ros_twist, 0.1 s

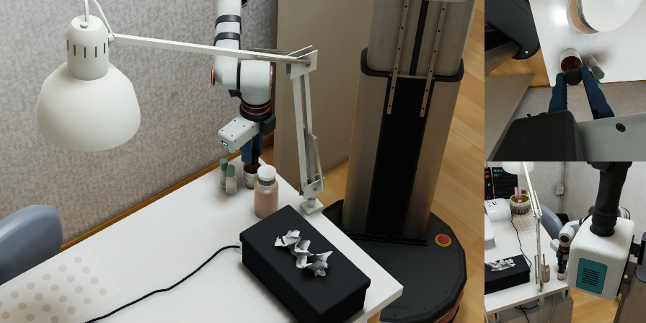R 256 -351 96, 1 0 -100, 84 -54 1, 26. Camera 1530 -209 1348, -70 -9 -71, -13 99 0

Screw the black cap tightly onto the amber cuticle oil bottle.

twist: {linear: {x: -0.003, y: 0.006, z: 0.002}, angular: {x: 0.00, y: 0.00, z: 0.00}}
gripper: {position: 0.000}
